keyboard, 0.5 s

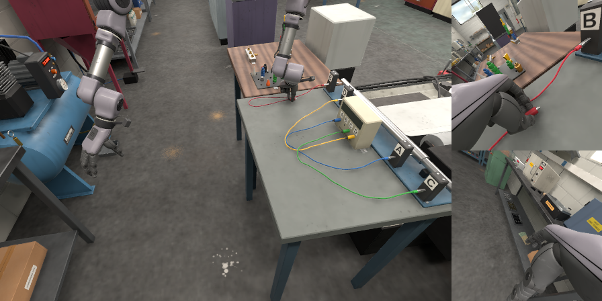R -460 602 572, -2 100 -3, -60 -3 -80, 96, tips 15 -12 123, 26 105 124, 5 106 125, -16 106 122, -40 102 103. L 294 687 1055, 11 99 1, 2 0 -100, 8, tips 15 -34 124, 21 -57 125, 5 -56 124, -11 -40 59, -27 -38 54. Base. Camera 702, -4 70 71, 100 6 0

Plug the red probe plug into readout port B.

L> d13 r37 s43 q1 x8 thumb 0 5 2 index 0 -2 0 middle 0 -2 1 ring 0 -2 -2 little 0 -1 -2
